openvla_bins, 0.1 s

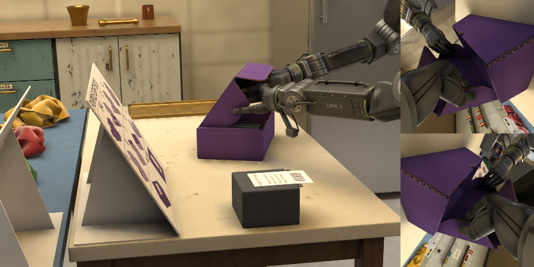R 138 -112 1847, -94 20 28, -22 26 -94, 0, tips 13 24 104, 18 36 103, 3 35 104, -10 38 102, -23 40 92. L 94 -59 1657, -94 20 28, -22 26 -94, 0, tips 13 -24 104, 18 -35 103, 4 -34 103, -10 -38 103, -23 -40 92. Base. Camera 497, -3 -97 -26

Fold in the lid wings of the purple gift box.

128 128 128 128 128 128 0 128 126 128 128 130 128 128 129 128 128 129 128 128 128 128 128 128 128 128 128 128 0 128 128 128 128 128 128 128 128 128 128 128 128 128 128 128 128 128 128
